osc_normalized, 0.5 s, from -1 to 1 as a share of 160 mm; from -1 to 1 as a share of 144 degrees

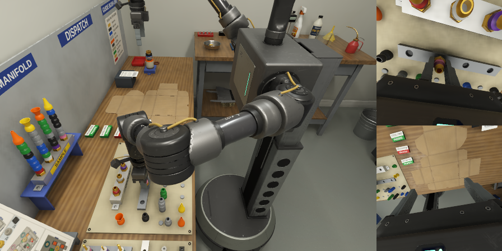R 557 -288 395, 0 0 -100, 0 -100 0, 110. L 514 257 35, 0 0 -100, -4 -100 0, 24. Base. Camera 379 734 726, -4 -76 -65, -100 4 2

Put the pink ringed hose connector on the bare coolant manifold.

[0.000, 0.000, 0.000, 0.000, 0.000, 0.000, -1.00, 0.131, -0.170, 0.302, 0.002, 0.000, 0.315, 0.71, 0.000, 0.000, 0.000]
